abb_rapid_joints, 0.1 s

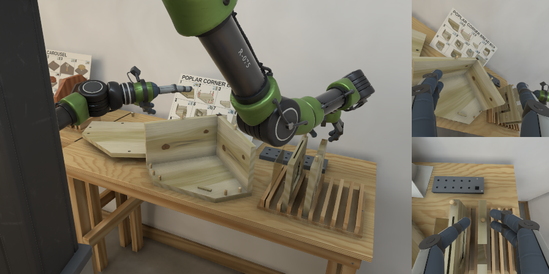R joints 40 31 66 46 -93 51, 643 -555 207, 50 -15 -85, -17 -98 7, 34, tips 0 -26 145, 12 25 147, -12 25 147. L joints -26 -9 112 75 -32 61, 546 -70 319, 84 -40 -38, -15 -83 54, 126, tips 0 75 145, 12 -74 147, -12 -74 147. Torso joints 828. Base. Camera -421 -355 654, 90 15 -42, 18 -98 2
T_ROB_R: MoveAbsJ [40.2,31.3,66.0,45.8,-92.5,51.0], vmax, fine, tool0;
T_ROB_R: g_MoveTo 34.4;
T_ROB_R: Set_thumb [0.0,-26.5,145.1];
T_ROB_R: Set_index [11.5,25.0,146.5];
T_ROB_R: Set_middle [-11.5,25.2,146.5];
T_ROB_L: MoveAbsJ [-26.2,-9.0,112.5,74.9,-32.2,60.8], vmax, fine, tool0;
T_ROB_L: g_MoveTo 126.1;
T_ROB_L: Set_thumb [0.0,75.2,145.4];
T_ROB_L: Set_index [11.5,-74.1,146.5];
T_ROB_L: Set_middle [-11.5,-74.1,146.5];
Set_torso [828.2];
Set_base [0.0,0.0,0.0];

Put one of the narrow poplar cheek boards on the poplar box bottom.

T_ROB_R: MoveAbsJ [40.7,31.8,64.2,47.6,-89.8,55.5], vmax, fine, tool0;
T_ROB_R: g_MoveTo 34.0;
T_ROB_R: Set_thumb [0.0,-25.8,145.4];
T_ROB_R: Set_index [11.5,25.1,146.4];
T_ROB_R: Set_middle [-11.5,25.3,146.5];
Set_base [0.1,0.0,0.0];
